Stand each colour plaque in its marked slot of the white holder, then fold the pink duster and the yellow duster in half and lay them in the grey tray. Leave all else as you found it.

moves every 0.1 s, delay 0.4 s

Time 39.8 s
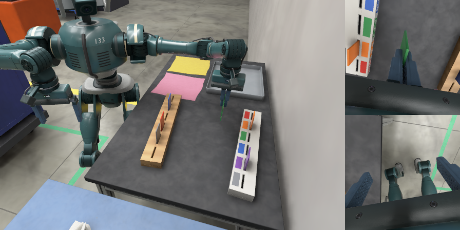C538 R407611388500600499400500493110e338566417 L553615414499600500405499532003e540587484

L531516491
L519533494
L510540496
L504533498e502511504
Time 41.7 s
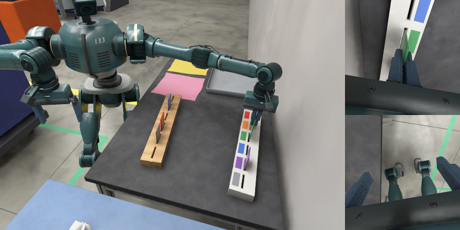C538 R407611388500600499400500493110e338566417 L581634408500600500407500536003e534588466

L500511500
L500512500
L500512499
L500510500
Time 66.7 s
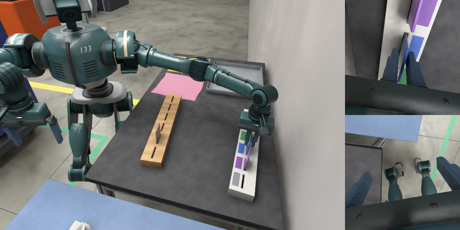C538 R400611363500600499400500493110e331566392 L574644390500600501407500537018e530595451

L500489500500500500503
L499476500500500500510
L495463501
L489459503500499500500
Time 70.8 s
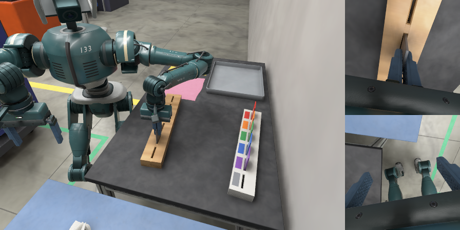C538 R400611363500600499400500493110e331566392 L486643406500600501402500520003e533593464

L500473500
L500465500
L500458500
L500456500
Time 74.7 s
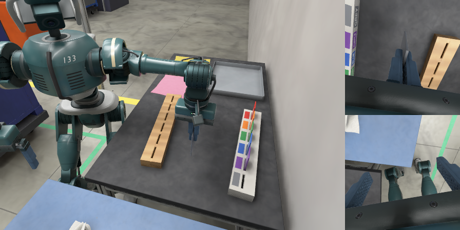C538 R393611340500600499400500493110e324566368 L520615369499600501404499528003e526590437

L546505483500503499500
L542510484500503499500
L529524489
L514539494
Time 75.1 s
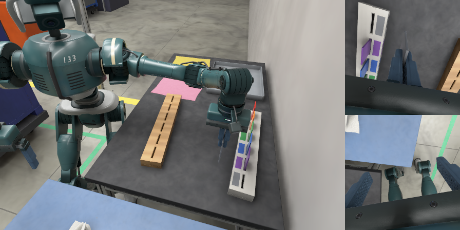C538 R393611340500600499400500493110e324566368 L541615362499600500405499532003e524590428

L506539497499501499500
L502529498
L499514499
L499504499
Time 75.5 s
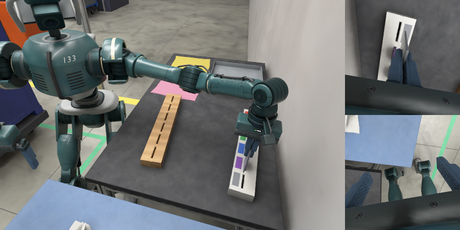C538 R393611340500600499400500493110e324566368 L559621356499600501407499536003e519587415

L500500500
hold
hold
L500503500e501499500
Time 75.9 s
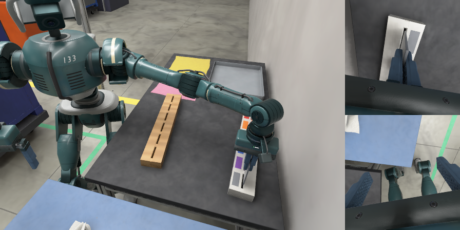C538 R393611340500600499400500493110e324566368 L560634355500600500407500537003e519593417

L500507500501500500500e500499501
L500509501
L500509501
L500511500
L500513499
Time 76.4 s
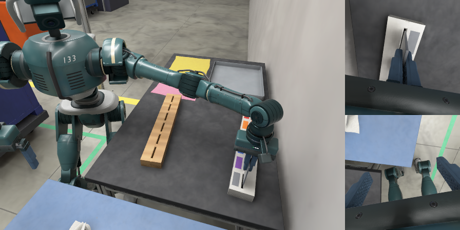C538 R393611340500600499400500493110e324566368 L560635355500600500407500537003e519593417

L500513500
L500510500
L501506500
L500504500500500500515
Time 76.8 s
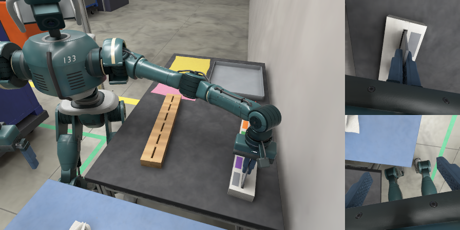C538 R393611340500600499400500493110e324566368 L560639355500600501407500537003e519594417

hold
hold
L500499500
hold
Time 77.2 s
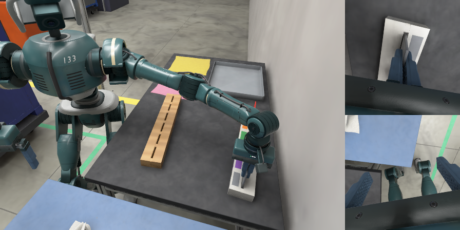C538 R393611340500600499400500493110e324566368 L560644355500600501407500537003e519596418

hold
R500502499500503500500 L500489500500500500503
R500505498500506500493 L499477500500500500510
R500508497500510500500 L496465500
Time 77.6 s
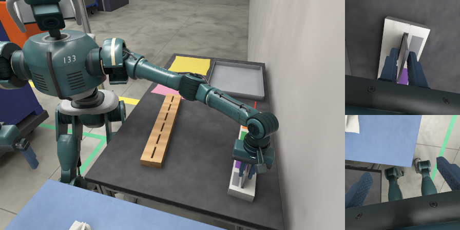C538 R393611340500600499400500493110e324566368 L560644355500600501407500537018e519596418

R500511495500513500488 L490460498500502500500
R500514494500516500500 L473472494500507500500
R501515494500518500494 L457489490500512500503
R501514494500519500500 L450500489501513500500
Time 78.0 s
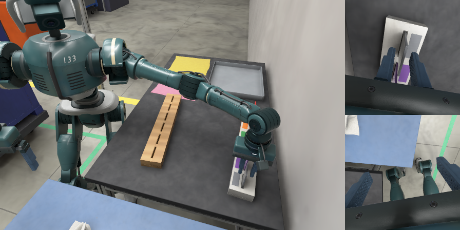C538 R393612339500600499400500497108e324566368 L560639355500600500407500537028e519594417

R501514494500519500494 L448502488501513500500
R500514493500519500500 L448503488500513500500e499506500
R500514493500519500494 L448503488500513501504e497505496
R500514494500519500500 L448503488500513501500e495505490
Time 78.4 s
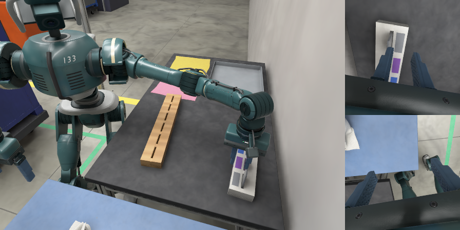C538 R393618337500600500402500521090e325569368 L549627353500600500411500546031e520593419

R501514494500518500493 L448503488500513501500e495500489
R501513493500518500500 L449504489500513500500e494499487
R501512493500519500494 L448506489500513500504e492501485
R501513493500518500500 L449508490500514501500e491503485
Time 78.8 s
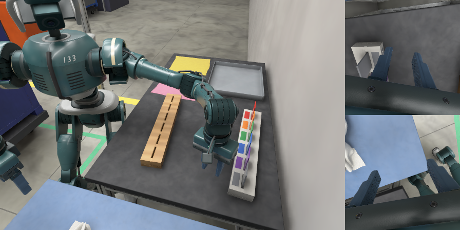C538 R393624334500600500413500548078e326571367 L527628348501600500421500562035e520595419

R501513493500518500494 L450509491500515501500e490497482
R500513493500519500500 L450510491501515500500e488498481
R500512493499519500494 L450511492500515500504
R501512493499518500500 L449513492500515501500
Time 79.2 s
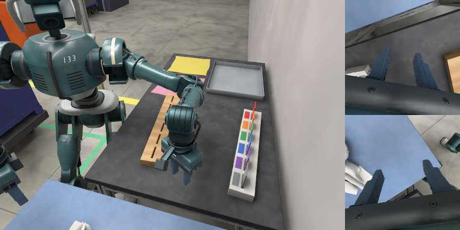C538 R394630331500600500430500571065e327574366 L504630343501600500435500576039e517596413

R501511493500518500495 L451514493500515501500
R501511494500517500500 L451514493500515500500
R501509495500514500500 L453513493500514500503
R500506496500510500500 L463509494500511500500
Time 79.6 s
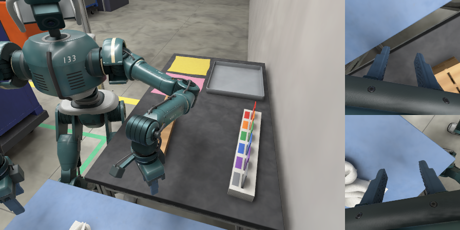C538 R394635328500600500453500588053e329576366 L481634339501600500454500589043e512596405

R500504497500507500500 L475506496500508500500
L488503498
R500501500500501500497
R500500500500500500497 L500500500
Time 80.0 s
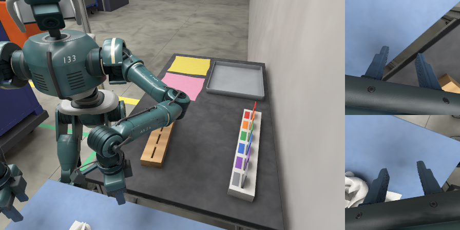C538 R394640325500600500476500597048e331579365 L460640336500600501475499597046e502600396

hold
hold
hold
hold
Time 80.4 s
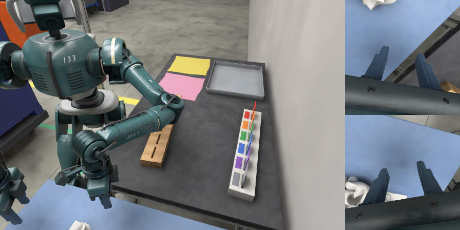C538 R394641325500600500483500599047e332579365 L453642335501600501482499598046e498601393

B499500501
B495502506
B488505516
B480509528
B472512539
B464514549
B458516557
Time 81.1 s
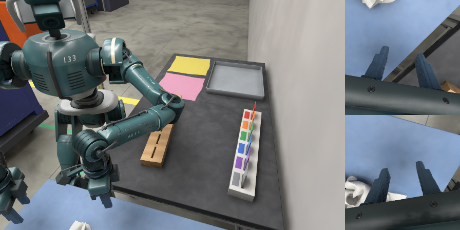C538 R395641325500600500482500598045e333579366 L454642336500600501482499598046e499601394

B453518565
B449519570
B445520575
B444520577
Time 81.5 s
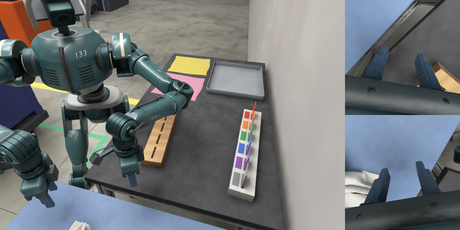C538 R414641339500600501471500596045e347579372 L471642356500600501471499596046e509601418

B444520577
B445520575
B448519571
B452518567
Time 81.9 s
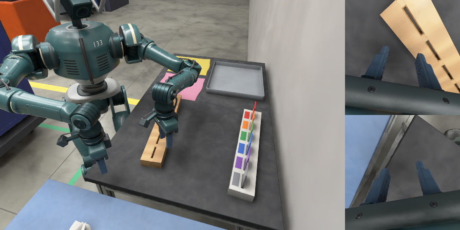C538 R445641369500600501452500587045e372579387 L497642398500600501451499587046e521601467

B456516561
B463514552
B470512542
B477510532
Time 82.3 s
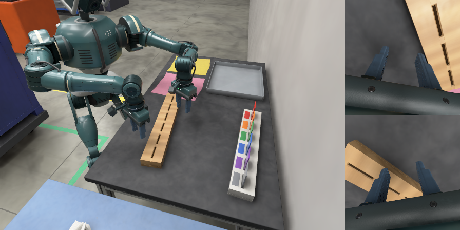C538 R470641409500600500433500574045e395579410 L514641449500600500433500574046e522601522

L500501499 B485507521
B493503510
R500501499500500500500 B497503507
B493510517
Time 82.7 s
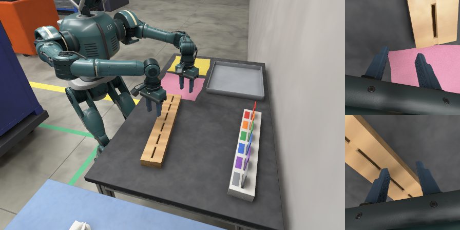C538 R482641440500600500422500562045e408579428 L519641487500600500421500562046e514601560

B486518531
B480525542
B477528549
B476529551
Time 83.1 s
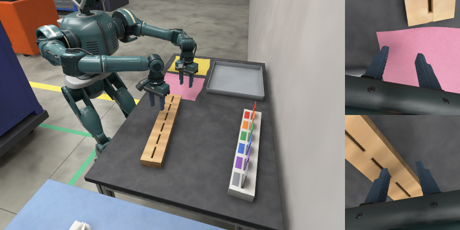C538 R484641448500600500419500559045e411579434 L519642497500600501419500558046e512602570

B478527548
B481524541
B487517530
B493509517
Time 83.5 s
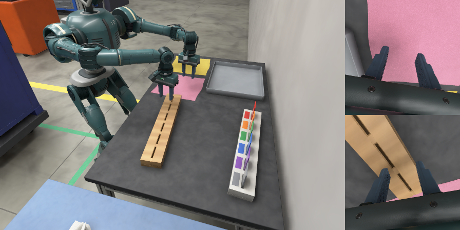C538 R495641473500600500413500549045e424579450 L524642525500600501412499548046e508601596

hold
hold
hold
hold
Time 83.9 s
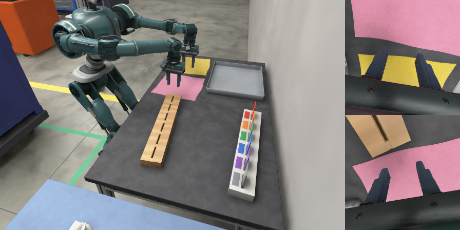C538 R504641500500600500407500537045e436579468 L526642556500600500407500537046e501602624

hold
R499508500500499500500 L497508497500499500500
R498517500500498500500 L493518495
R498527500500497500500 L489528492500498500500
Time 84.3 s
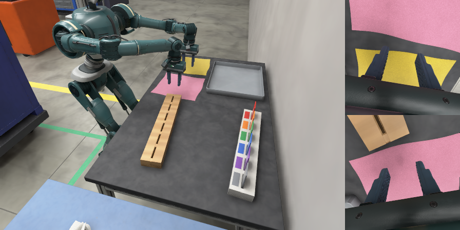C538 R504641501500600500407500536045e437579469 L526642557500600501407499536046e500602626

R498532501500497500500 L487534490499497500500
R498528501500498500500 L489530492500497500500
R499519500500498500500 L493521496500498499500
R500512500 L496514498
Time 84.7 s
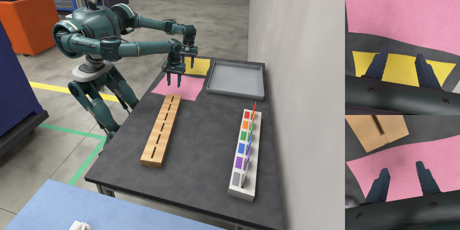C538 R504645502500600500406500535045e437581469 L524645556500600501406499535046e500603626

R499510500500500500489 L499511499500500500488
R500506500 L500506499
R499504500500500500490 L500503500500499500490
R499503500500500500490 L501503500500499500490
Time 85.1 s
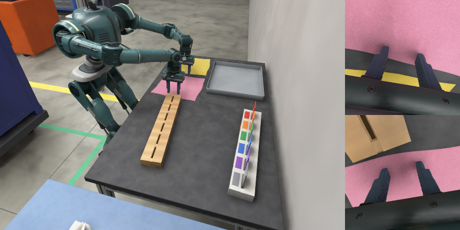C538 R503656502500600500405500531045e437587469 L520657553500600500405500531046e498609625

R499503500501500501490 L501503500500500500490
R500503500501500501490 L502503500500500500490
R500503500500499500490 L502503500500500500490
R500503500500500500492 L501503500500500500490
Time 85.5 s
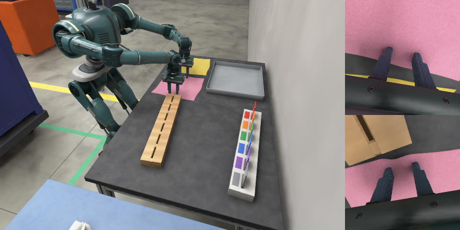C538 R503658502500600500405501531032e437588469 L519660553500600500405500531036e498610624

R500503500500501501493 L501503500500501500491
R500503499500500501500 L501503500500500500493
R500503499500499500495
R500501499500500500500 L501501501500500500495
